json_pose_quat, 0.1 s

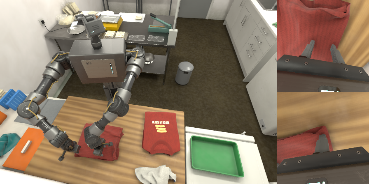R 550 -238 25, 0 0 -100, -20 -98 0, 0. L 558 -35 43, 0 0 -100, 98 -20 0, 52. Base. Camera 864 252 1143, -61 0 -79, 4 100 -3
{"right": {"position": [0.550, -0.238, 0.025], "rotation": [0.002, 0.995, -0.103, 0.000], "gripper": 0.000}, "left": {"position": [0.558, -0.035, 0.043], "rotation": [0.001, -0.775, -0.632, 0.000], "gripper": 0.052}, "base": [0.000, 0.000, 0.000]}

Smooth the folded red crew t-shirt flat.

{"right": {"position": [0.550, -0.238, 0.021]}, "left": {"rotation": [0.000, -0.775, -0.632, -0.001]}}
